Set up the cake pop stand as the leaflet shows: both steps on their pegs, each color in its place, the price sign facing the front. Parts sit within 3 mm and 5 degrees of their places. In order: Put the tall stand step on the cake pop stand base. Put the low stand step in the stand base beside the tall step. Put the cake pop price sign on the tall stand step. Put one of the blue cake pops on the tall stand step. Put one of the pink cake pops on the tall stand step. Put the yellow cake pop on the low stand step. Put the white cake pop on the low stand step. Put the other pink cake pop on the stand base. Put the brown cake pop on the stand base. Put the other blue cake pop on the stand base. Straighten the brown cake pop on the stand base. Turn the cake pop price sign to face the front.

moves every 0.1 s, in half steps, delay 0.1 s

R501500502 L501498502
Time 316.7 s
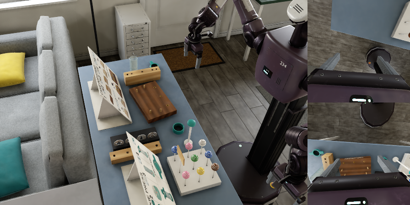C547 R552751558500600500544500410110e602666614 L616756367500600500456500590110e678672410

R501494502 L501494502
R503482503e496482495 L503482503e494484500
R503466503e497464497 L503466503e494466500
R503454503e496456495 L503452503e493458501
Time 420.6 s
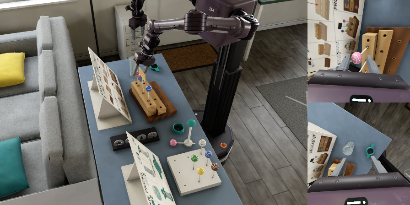C547 R477756625500600500564500577070e500673694 L479774555466590474585542531046e546673526

hold
hold
L506498500
L506498500500500500497
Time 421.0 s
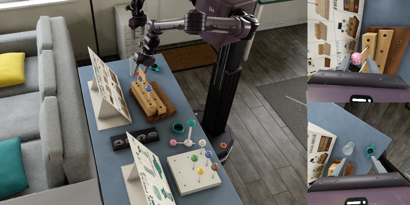C547 R477756625500600500564500577070e500673694 L479774555465590474585542531046e546673526

hold
hold
hold
L504500499500500500497
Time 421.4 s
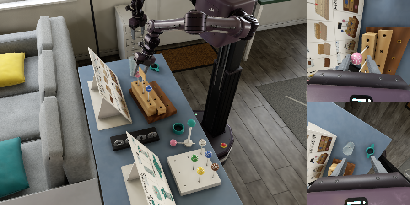C547 R477756625500600500564500577070e500673694 L479774555466590474585542531043e546673526

hold
L504498499498500501497
hold
L503498500500500500497
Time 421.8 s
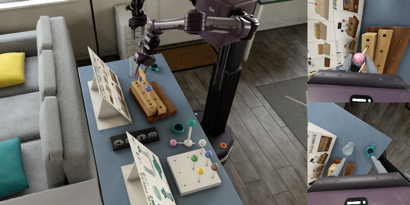C547 R477756625500600500564500577070e500673694 L479775555465590474585542531037e546673526

hold
L503500500500500500497
hold
hold
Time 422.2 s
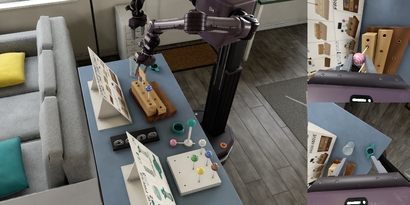C547 R477756625500600500564500577070e500673694 L479775555466590474585542531033e546673526

L503498497
hold
hold
hold
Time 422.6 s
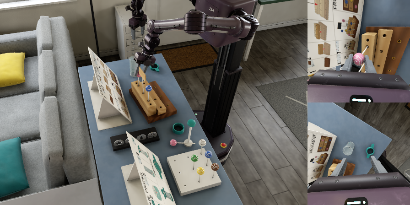C547 R477756625500600500564500577070e500673694 L479775555466590474586542531032e546673526

L501498502497500500500
L501498504495500497500
L501498507495498497500
L501498507495498497497
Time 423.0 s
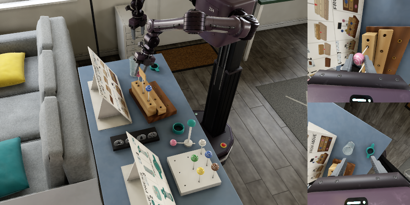C547 R477756625500600500564500577070e500673694 L479775555467590472586541530032e545673528

L503498503496500498496
L504498499498500501509
hold
L503498497500500500497
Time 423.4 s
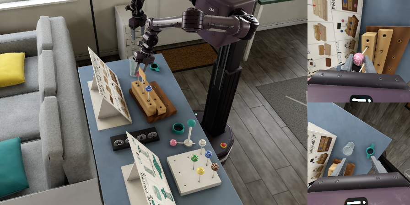C547 R477756625500600500564500576070e500673694 L478774556468589469586541530031e544674531

L502498499500500500496
L501498502500500500509
L503500500500500500509
L503498500500500500497
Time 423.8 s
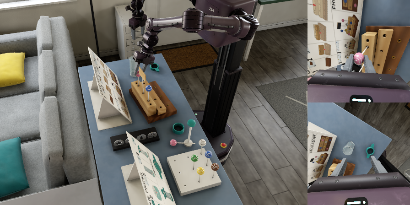C547 R477756625500600500564500577070e500673694 L479774556468590469586541530029e544674531

hold
L502498499
hold
hold
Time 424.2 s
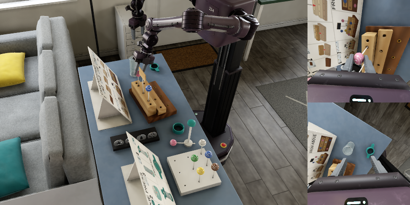C547 R477756625500600500564500576070e500673694 L478774556468590469586541530030e544674531

hold
hold
hold
L503498497500500503510
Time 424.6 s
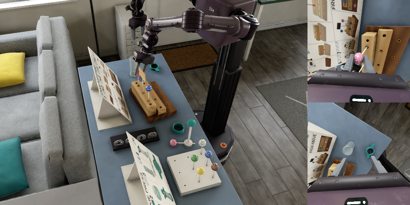C547 R477756625500600500564500577070e500673694 L478774556469590469586541530028e544674531

hold
hold
L503498500500500500500
hold
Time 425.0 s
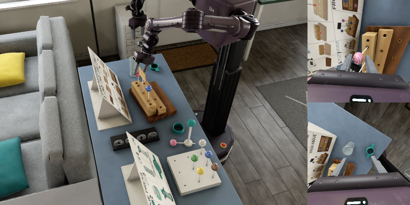C547 R477756625500600500564500577070e500673694 L478774556468589469586541530038e544674531

hold
hold
hold
L504500499500500500508
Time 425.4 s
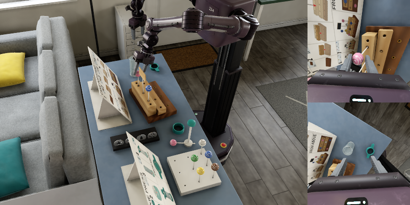C547 R477756625500600500564500577070e500673694 L478774556468590469586541530038e544674531

hold
hold
hold
hold
